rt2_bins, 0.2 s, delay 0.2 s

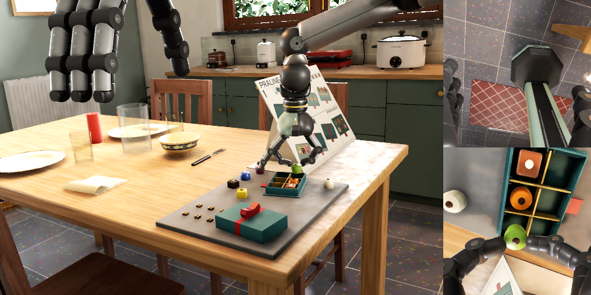R 490 -459 58, 1 0 -100, 93 36 1, 20, tips 0 -21 129, 23 92 137, 0 17 131, -23 92 138. L 424 237 388, 0 0 -100, 0 -100 0, 126, tips 0 76 145, 23 -74 147, 0 -74 147, -23 -74 147. Base. Camera 172 562 424, 44 -85 -28, -89 -44 -7

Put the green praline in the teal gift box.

0 129 129 128 128 128 128 245 128 128 128 128 128 128 128 128 128 128 128 128 128 128 128 128 128 128 0 128 128 128 128 128 128 128 128 128 128 128 128 128 128 128
